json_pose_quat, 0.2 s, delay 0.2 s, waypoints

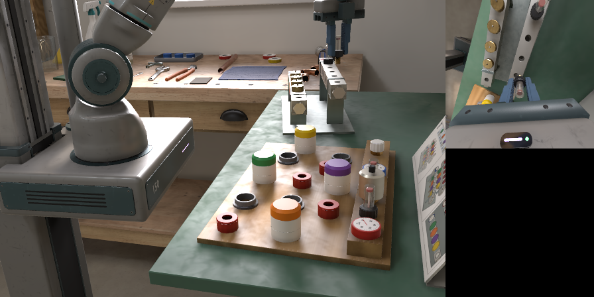R 504 377 183, 0 -1 -100, 88 48 0, 24. Base. Camera 484 -824 397, -21 91 -36, 98 21 -6
{"arm": {"position": [0.504, 0.377, 0.183], "rotation": [0.002, 0.511, 0.860, -0.003], "gripper": 0.024}, "base": [0.000, 0.000, 0.000]}

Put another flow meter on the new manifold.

{"arm": {"position": [0.492, 0.432, 0.178], "rotation": [0.000, 0.414, 0.910, 0.003], "gripper": 0.000}, "base": [0.000, 0.000, -0.001]}
